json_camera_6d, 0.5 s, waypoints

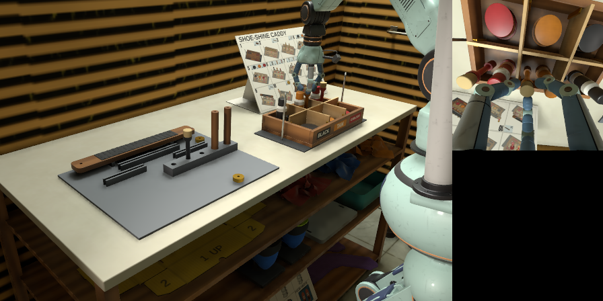R 283 -216 1426, -1 91 42, -91 17 -39, 30, tips 0 -23 147, 20 11 147, -20 12 146. Base. Camera 527, 2 -90 -43
{"arm": {"position": [0.283, -0.216, 1.426], "rotation": [0.425, 0.385, -0.819, -0.905, 0.169, -0.390], "gripper": 0.030, "thumb": [0.000, -0.023, 0.147], "index": [0.020, 0.011, 0.147], "middle": [-0.020, 0.012, 0.146]}, "base": [0.000, 0.000, 0.000]}

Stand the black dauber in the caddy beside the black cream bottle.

{"arm": {"position": [0.244, -0.240, 1.372], "rotation": [0.425, 0.385, -0.820, -0.905, 0.168, -0.390], "gripper": 0.035, "thumb": [0.000, -0.026, 0.147], "index": [0.022, 0.012, 0.147], "middle": [-0.023, 0.013, 0.147]}, "base": [0.000, 0.000, 0.000]}
